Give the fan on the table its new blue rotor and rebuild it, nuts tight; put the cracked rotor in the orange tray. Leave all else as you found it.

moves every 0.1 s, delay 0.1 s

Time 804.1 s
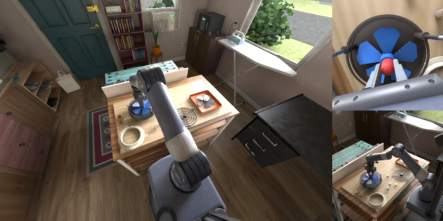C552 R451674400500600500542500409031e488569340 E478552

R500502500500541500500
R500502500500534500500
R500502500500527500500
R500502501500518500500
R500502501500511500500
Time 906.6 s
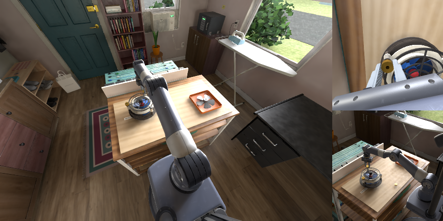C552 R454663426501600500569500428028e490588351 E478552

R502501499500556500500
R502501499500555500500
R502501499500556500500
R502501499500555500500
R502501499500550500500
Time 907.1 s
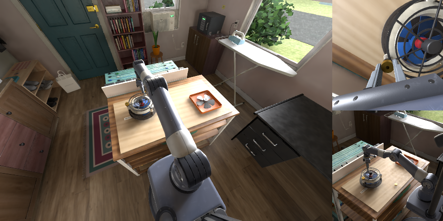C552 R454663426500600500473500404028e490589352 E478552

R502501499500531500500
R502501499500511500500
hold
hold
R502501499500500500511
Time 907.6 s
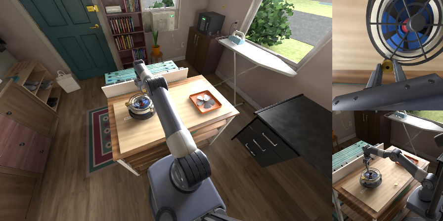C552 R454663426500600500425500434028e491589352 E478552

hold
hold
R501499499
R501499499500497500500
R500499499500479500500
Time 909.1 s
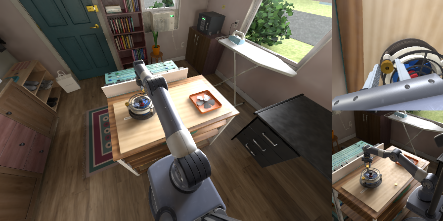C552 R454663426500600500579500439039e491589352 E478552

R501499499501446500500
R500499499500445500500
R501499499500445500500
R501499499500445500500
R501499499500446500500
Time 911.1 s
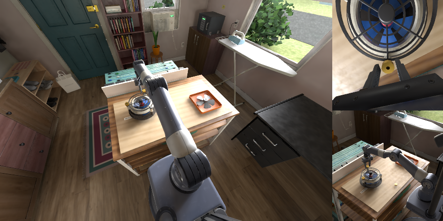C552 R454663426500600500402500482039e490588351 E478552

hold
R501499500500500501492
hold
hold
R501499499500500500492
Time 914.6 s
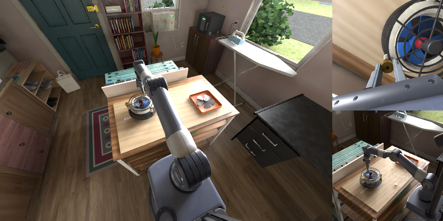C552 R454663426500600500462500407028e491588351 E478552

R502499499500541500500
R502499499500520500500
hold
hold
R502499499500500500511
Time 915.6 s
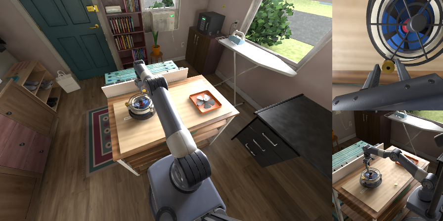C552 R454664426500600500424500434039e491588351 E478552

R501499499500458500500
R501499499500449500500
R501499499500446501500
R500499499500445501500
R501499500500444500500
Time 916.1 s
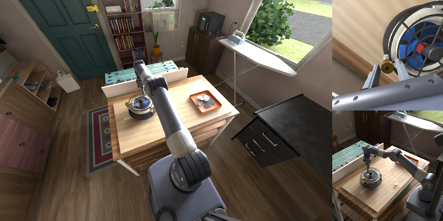C552 R454664426500600500497500400039e491588351 E478552

R501499500500445500500
R501499499500445500500
R501499499500445500500
R501499499500445500500
R501499499500446501500
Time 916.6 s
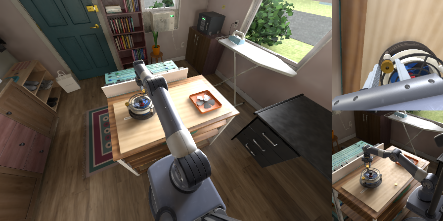C552 R454664426501600500579500439039e490589352 E478552

R501499499500444501500
R501499499500445500500
R501499499501444500500
R500499499500445500500
R501499499500446500500
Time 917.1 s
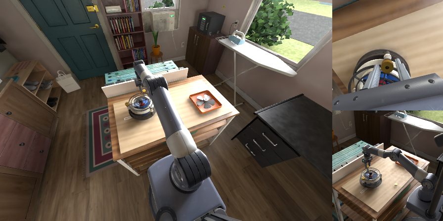C552 R454663426500600500589500546039e491588351 E478552

R501500500500445500500
R501499499500445500500
R501499499500445500500
R501499499500445501500
R501499499500445501500
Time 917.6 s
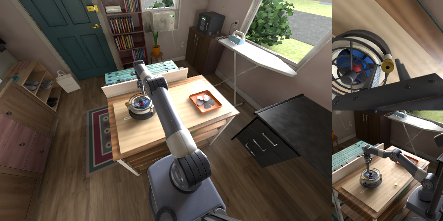C552 R454664426500600500507500600039e491588351 E478552

R501499499501444500500
R500499500501446500500
R500499500500446500500
R501500499500445500500
R501499499500444500500
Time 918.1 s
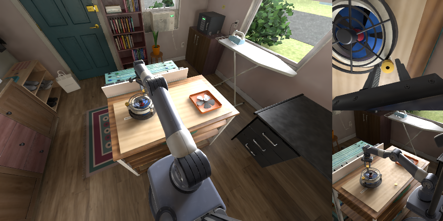C552 R454664426500600500417500556039e491588352 E478552

R501498499500447500500
R501499499500451500500
R501499499500470501500
hold
R501499499500498500500
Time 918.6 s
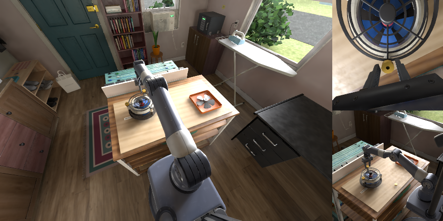C552 R454663426500600500402500481039e491588352 E478552

hold
hold
R501499499500501500492
hold
R501499500500500500492
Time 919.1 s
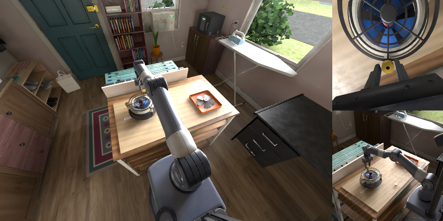C552 R454663426500600500402500481032e491588352 E478552

R501500500500500500492
hold
hold
R501500500501503500492
R501500500501522500500
R501500500500542500500
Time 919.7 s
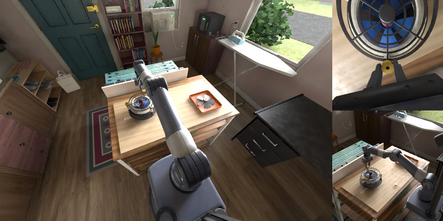C552 R454663426500600500401500487028e490589352 E478552

R502500500500552500500
R502500500500555500500
R502500500500555500500
R502500500500555500500
R502500499500555500500
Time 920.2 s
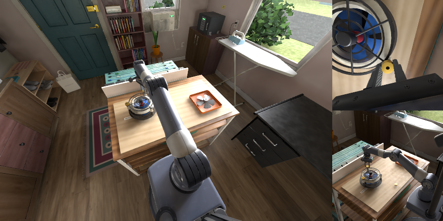C552 R454664426500600500433500575028e491588352 E478552

R502500499500557500500
R502500499500556500500
R503500499500555500500
R503500499500556500500
R503500499499555500500
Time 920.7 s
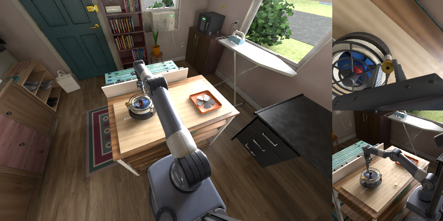C552 R454664426500600501530499595028e491588351 E478552

R502500499499556500500
R502500498499555500500
R502500498499555500500
R502500498499556500500
R502500498499556500500
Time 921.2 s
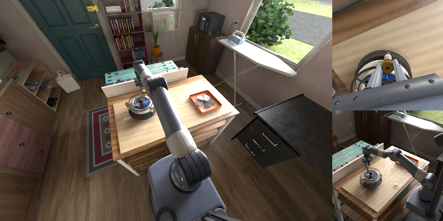C552 R454664426500600501597500522028e491588351 E478552

R502500498499555500500
R502500498499554500500
R502500498499555500500
R501500498499555500500
R501500498500556501500
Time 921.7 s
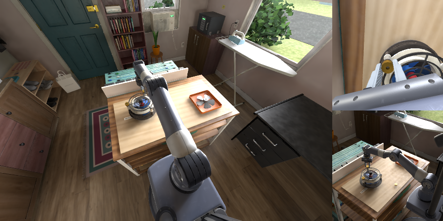C552 R454664426501600501569500427028e490588351 E478552

R501500498500555501500
R501500498500555500500
R501500499500555500500
R501500499500555500500
R501500499500553500500
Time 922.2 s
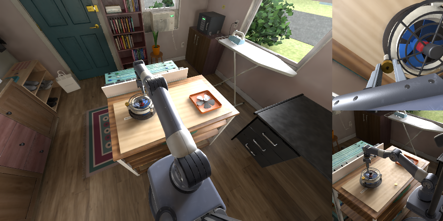C552 R454664426500600500471500404028e490588351 E478552

R501500499500549500500
R501500499500531500500
R501499499500511500500
hold
hold
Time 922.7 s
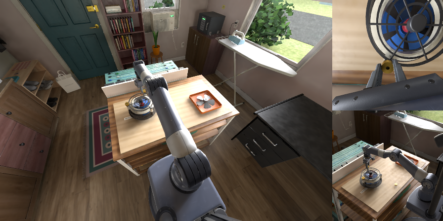C552 R454664426500600500424500435028e491588351 E478552

R501499499500500500511
hold
hold
hold
R501499500500489501500
R501500500500470501500
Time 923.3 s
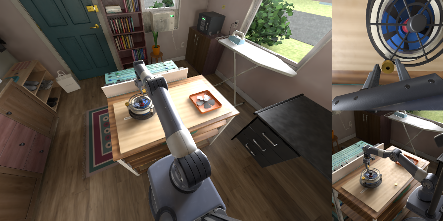C552 R454664426500600500424500435039e490588351 E478552

R501500499500457500500
R501499499500451500500
R501499499500449500500
R501499499500450500500
R500499499500449500500
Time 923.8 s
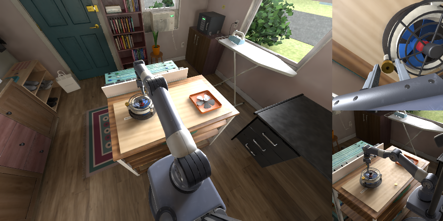C552 R454664426500600500490500400039e491589352 E478552

R501499499500450500500
R501499499500450500500
R501499499500450501500
R501499499500450501500
R501499500500450500500
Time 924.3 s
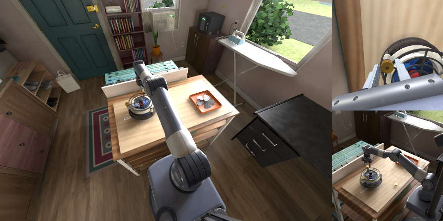C552 R454664426501600500569500428039e490588351 E478552

R501499500501450500500
R501500499500451500500
R501499499500463500500
R500499499500482500500
hold
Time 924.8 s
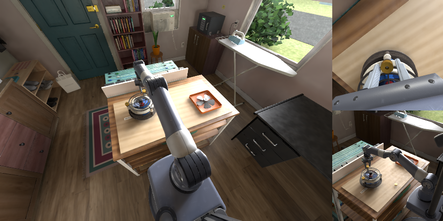C552 R454664426500600500599500515039e490588352 E478552

R501499499
hold
R501499499500500500492
hold
R501499499500500500492
hold
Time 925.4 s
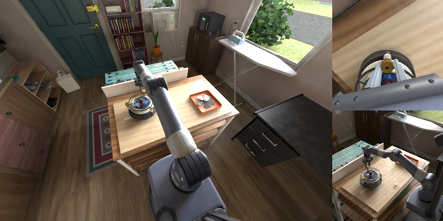C552 R454664426501600500598499519031e490588351 E478552

R501499500500500500492
hold
R501499500500500500492
hold
R501499500500511500500
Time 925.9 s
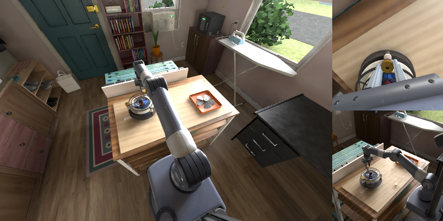C552 R454664426500600500598500519028e490589352 E478552

R501499500500531500500
R502499500500546500500
R502499500500552500500
R502499500500553500500
R502499500500554500500
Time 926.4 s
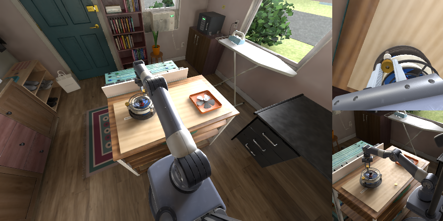C552 R454664426500600500592500461028e490589352 E478552

R502499499500554500500
R502499499500553500500
R502499499500552500500
R502499499500551500500
R502499499500546500500
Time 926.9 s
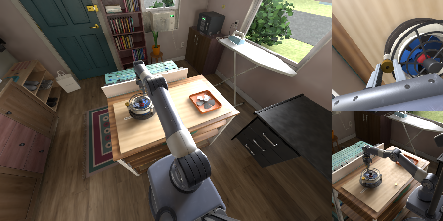C552 R454664426500600500509500400028e491588351 E478552

R503499499500538500500
R502499499500529500500
R502499499500520500500
R502499499500513500500
hold
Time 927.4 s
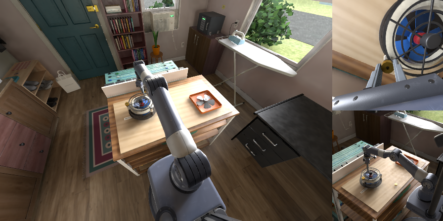C552 R454664426500600500460500408029e491588351 E478552

hold
R501499499500502500516
hold
hold
hold
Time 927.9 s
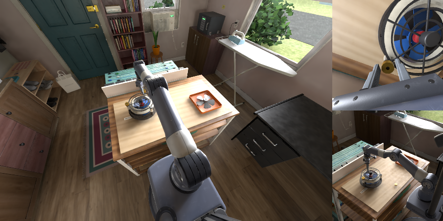C552 R454664426500600500455500411044e491588351 E478552

R500498499
R501493499
R502487498500499500500
R506482493500494500500
R512481485500488500500
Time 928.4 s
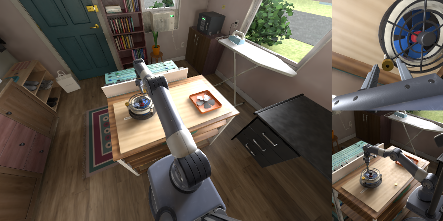C552 R454661426500600500455500411045e491587351 E478552

R520486474500480500500
R527494465500472500500
R531497460500468500500
R533498458500466500500
R533500457499465500500
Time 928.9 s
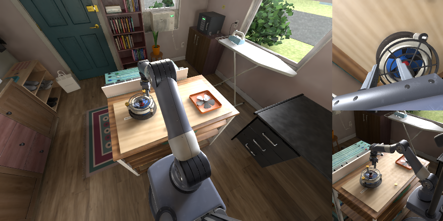C552 R467656409500600501502501400045e498563340 E478552

R533500457499466499500
R533500457500466499500
R533500458500466500500
R533500458499465500500
R531501459499465500500
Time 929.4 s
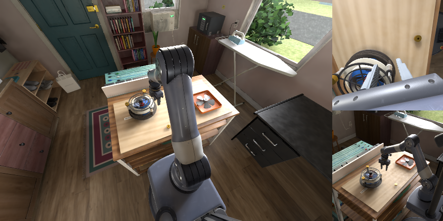C552 R486656387500600501562501422045e508546326 E478552

R530508461499465499500
R527516465500465499500
R523527471500465500500
R519536476499466500500
R516542479499467500500
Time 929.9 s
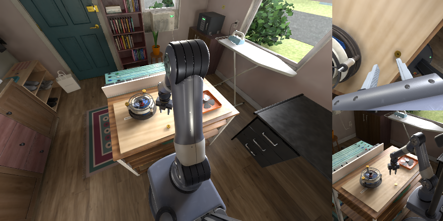C552 R500665369500600501597500476045e515539318 E478552

R514545481500468500500
R512542485501474500500
R508537490500482500500
R504526495500491499500
R502515498
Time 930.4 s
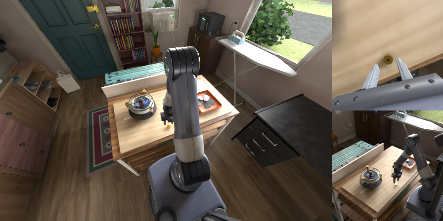C552 R506687361500600500597500523045e514549331 E478552

R501507499
hold
hold
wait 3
R499499500
hold
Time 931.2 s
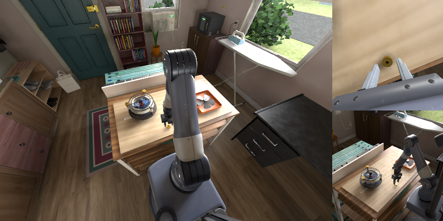C552 R506690361501600500597499523045e513551334 E478552

hold
hold
R501504499
R501508499500500501500
R501512499
R500514499
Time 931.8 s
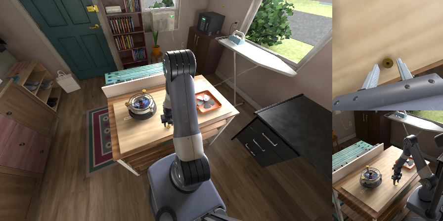C552 R506692361500600500597500523045e513553336 E478552

R500512499
R500508499
hold
R501501500
hold
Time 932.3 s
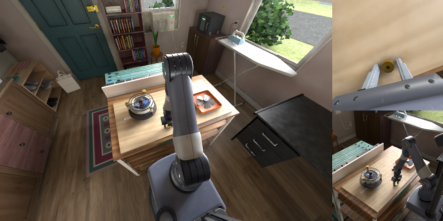C552 R506697360500600500597500523045e512557339 E478552

R500499500500500500492
hold
R500499499500499500492
R501500499500500500492
R501500500500500500492
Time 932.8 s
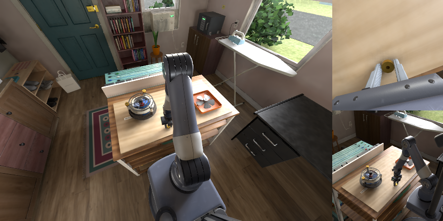C552 R506697361500600500597500524032e512557339 E478552

R501500500500500500492
hold
R500500499500500500492
hold
hold
R501493500
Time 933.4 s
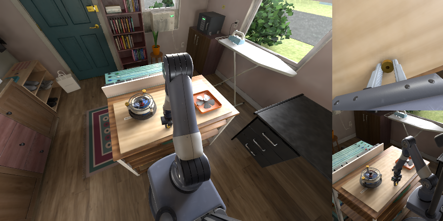C552 R506697361500600500597500524028e512557339 E478552

R501486500
R500477499
R500470499500499500500
R499467500500493500500
R497469502500484500500
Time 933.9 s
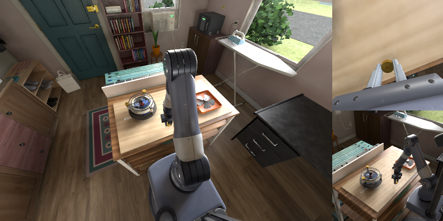C552 R506688361500600500597500524028e513550332 E478552

R493471504500472500500
R491472506500462500500
R489471508500455500500
R489471508500452500500
R489472507500451500500
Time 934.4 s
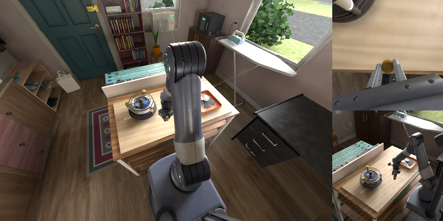C552 R502672363500600500569500573028e514541321 E478552

R489472508500451501500
R488474509500452501500
R486476510500451500500
R483482511500451500500
R481488513500451500500
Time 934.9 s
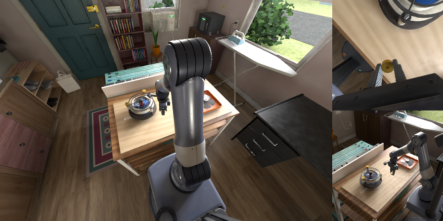C552 R495658368500600500484500599028e514537314 E478552

R479494515500452500500
R476497518501451501500
R475500518501451501500
R476500517500452500500
R476499516500453500500
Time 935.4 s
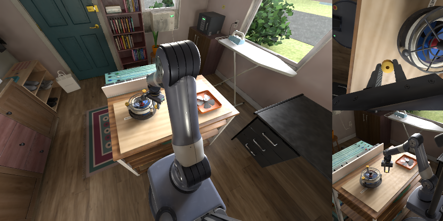C552 R484654376500600500417500555028e509541318 E478552

R479499514500459501500
R485500511500469501500
R490500507500480500500
R496499503501491500500
hold
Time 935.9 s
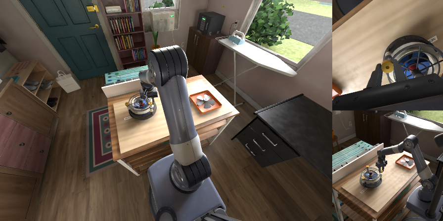C552 R472655383500600500402500482028e503546323 E478552

R501499499500500501500
hold
R501499499500500500500
hold
R501502499
R501505499
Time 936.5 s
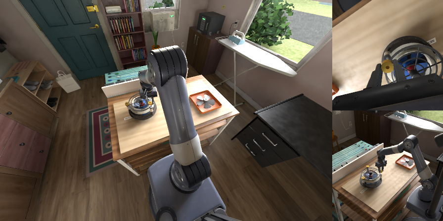C552 R472654384500600500402500480028e503545323 E478552

R501509499
R501511500
R501512500
R501512499
R501510499
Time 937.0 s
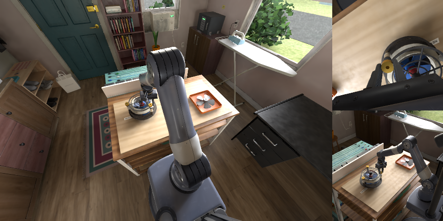C552 R472660384500600500402500480028e502547325 E478552

R500507499
hold
R501501499
hold
hold
R501501499500506500500
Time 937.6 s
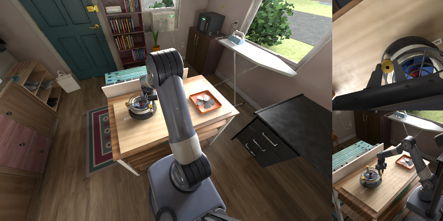C552 R472663384500600500402500480028e501549327 E478552

R501501499500513500500
R501501499500525500500
R501501499500537500500
R501501499500546500500
R501501499500552500500
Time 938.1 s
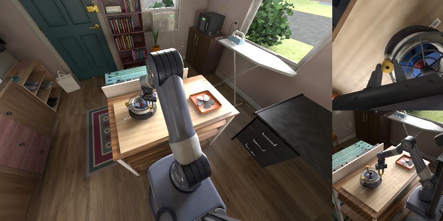C552 R472663384500600500403500524028e501549327 E478552

R501501499500555500500
R501501499500556500500
R501501499500556500500
R501501499500556500500
R501501499500556500500
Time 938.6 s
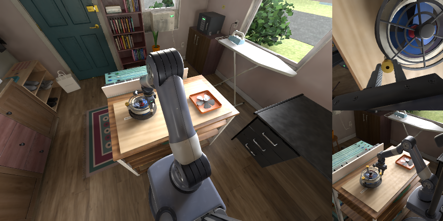C552 R472663384500600500469499595028e501549327 E478552

R501501499500555500500
R501501499499555500500
R501501499499556500500
R501501500500555500500
R501501500500556500500
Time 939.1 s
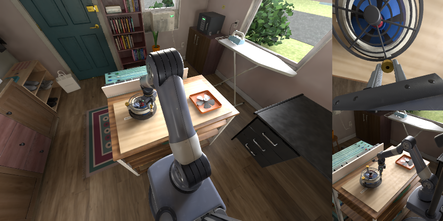C552 R472663384500600501566500575028e501549327 E478552

R501501500499556500500
R501501500499555500500
R501501500500556500500
R501501500500555500500
R501501500500555500500
